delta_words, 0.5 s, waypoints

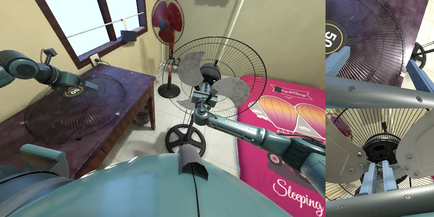R 232 367 479, 33 -3 94, 94 0 -33, 12. L -367 313 414, 14 79 59, 98 -4 -19, 110. Base. Head 11 49. Camera 1246, 0 75 66, 100 0 0

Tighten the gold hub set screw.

R left 3 away 3 cw 28 tipleft 1 close 5 L right 0 B500500500 E500499
